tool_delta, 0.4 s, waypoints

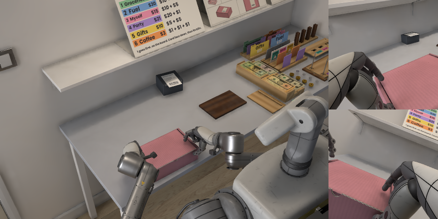R 80 1115 1107, -48 86 18, -49 -43 76, 37, tips 13 13 134, 17 85 135, 7 47 80, -11 44 71. L -119 1099 1031, 30 88 37, 42 22 -88, 35, tips 13 -17 133, 16 -87 135, 7 -47 80, -11 -43 71. Base. Camera 1198, -2 63 77, 100 3 0

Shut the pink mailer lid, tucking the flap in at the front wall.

R502523457506493493498t500500500i500496500m500500500r500500500 L506496481501499502506t499504501i500503500m500501500r500500500 B500500500
